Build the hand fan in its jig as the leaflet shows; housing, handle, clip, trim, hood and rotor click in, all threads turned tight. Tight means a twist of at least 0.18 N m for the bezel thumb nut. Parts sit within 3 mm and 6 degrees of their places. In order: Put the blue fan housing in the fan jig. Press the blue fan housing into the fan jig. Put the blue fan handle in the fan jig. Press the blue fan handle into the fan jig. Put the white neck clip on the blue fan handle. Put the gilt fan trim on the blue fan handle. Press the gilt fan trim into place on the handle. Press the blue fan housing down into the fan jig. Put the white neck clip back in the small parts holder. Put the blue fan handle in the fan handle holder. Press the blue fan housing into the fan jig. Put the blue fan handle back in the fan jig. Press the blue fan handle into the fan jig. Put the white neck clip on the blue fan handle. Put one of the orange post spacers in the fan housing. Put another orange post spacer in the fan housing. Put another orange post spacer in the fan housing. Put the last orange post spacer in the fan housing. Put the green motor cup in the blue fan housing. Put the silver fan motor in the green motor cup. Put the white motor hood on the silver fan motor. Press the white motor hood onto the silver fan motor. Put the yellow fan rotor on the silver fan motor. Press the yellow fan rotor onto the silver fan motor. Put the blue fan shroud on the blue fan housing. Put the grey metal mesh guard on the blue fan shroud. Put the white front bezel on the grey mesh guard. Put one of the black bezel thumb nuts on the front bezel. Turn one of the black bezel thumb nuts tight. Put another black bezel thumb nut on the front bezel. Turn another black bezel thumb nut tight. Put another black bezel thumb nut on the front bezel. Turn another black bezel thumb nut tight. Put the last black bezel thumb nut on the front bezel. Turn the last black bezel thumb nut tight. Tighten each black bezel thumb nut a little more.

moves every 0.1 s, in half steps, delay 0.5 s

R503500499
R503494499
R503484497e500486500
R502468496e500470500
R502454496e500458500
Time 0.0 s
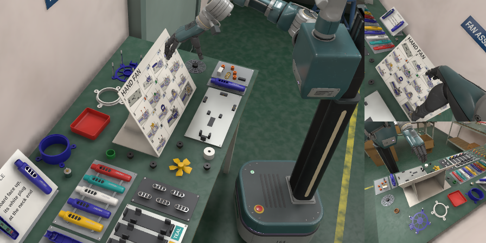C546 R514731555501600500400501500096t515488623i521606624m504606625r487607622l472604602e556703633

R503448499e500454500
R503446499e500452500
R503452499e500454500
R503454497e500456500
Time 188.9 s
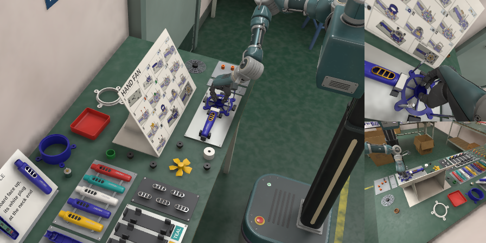C546 R555795568503600498415503553017t515531624i524562625m506563625r490540566l479539559e599715628

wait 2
R508528497t500499500
Ri502512502
R510530498
Ri502512503
Rm500500501
Rt500503499i501504501m500499500
Rt501509498i500498500m500496499r500500498l500500498
Rt500500501i500501500m500500501r500500501l500500501
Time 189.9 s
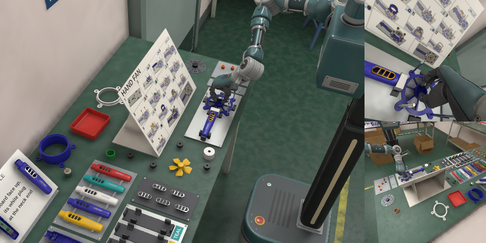C546 R555795568502600498415503553017t515531624i523562625m506563625r490540566l479539559e599715628

Rt500497501i501502501r500500501
Ri501504502r500500501
R512522497m501503502
R510520496i501505503m501504502
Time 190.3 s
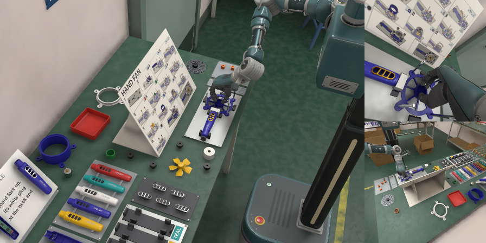C546 R555795568502600498415502553016t515532624i523562625m506563625r490540566l479539559e599715628

R508516497
R505514498m500504502
R503514497i501505502
R503512497i501506502
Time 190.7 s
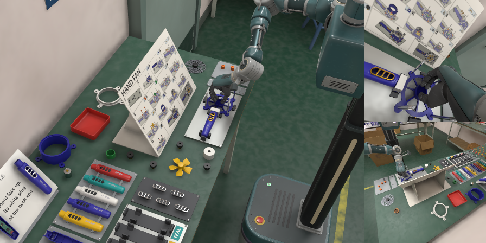C546 R554795568502600498415502553015t515531624i523561624m506561624r490540566l479539560e599715628

R503512497
Ri501507501
hold
Ri501508501m500503501
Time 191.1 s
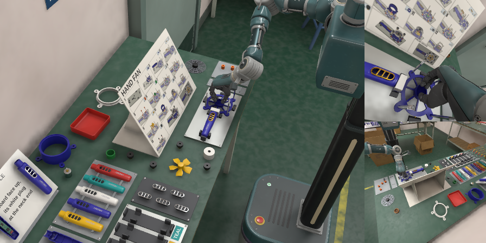C546 R554795568503600498415504553016t515531624i523561625m507562625r490540566l479539560e599715628

Ri502508502
Rm500503502
hold
R503508499i502508502
R501504498
R501500498
R501494498i500501500m500502501
R502490496i499495499e497488503
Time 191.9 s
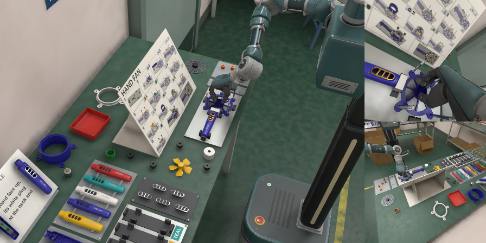C546 R554795568504600498415504553017t515531624i523562625m506563625r490540566l479539560e599715628

R502490496i499494499m501500500
R502494496i499496499m500498499
hold
hold
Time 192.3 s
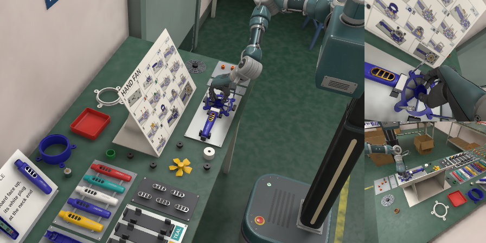C546 R554795568505600498415505553020t515531624i525569627m506563626r490540566l479539560e599715628

hold
hold
hold
hold
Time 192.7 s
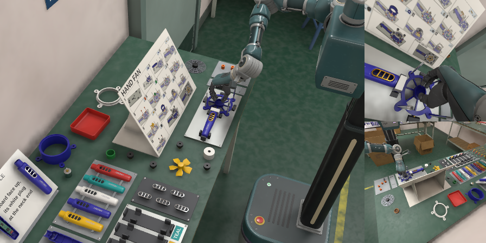C546 R554793567505600498415505553018t515531624i524563626m507564626r490540566l479539560e599713628

R501502498
hold
R501500498
hold
R501494498t500497500i500503500m500503500
R500474500t500491500i500509500m500508500
R499448502500502500500t500486500i500514500m500514500
R499422508502508501500t500487500i500513500m500513500e501460513
R498408514502516501500e500450515
